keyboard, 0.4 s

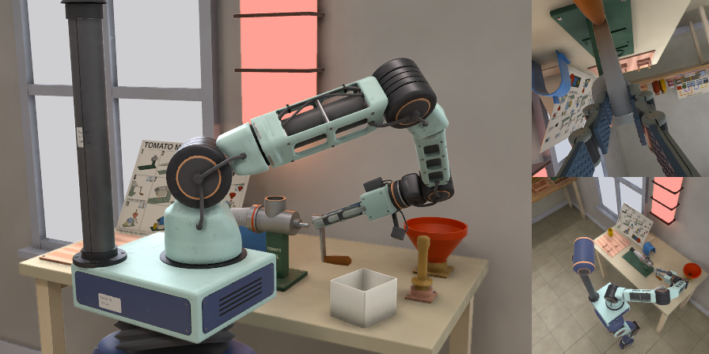R 133 404 1485, -81 41 43, -47 0 -88, 22. Base. Camera 573, 0 20 98, 100 1 0

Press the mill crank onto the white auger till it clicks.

> a4 f22 w19 i1 j3 x22
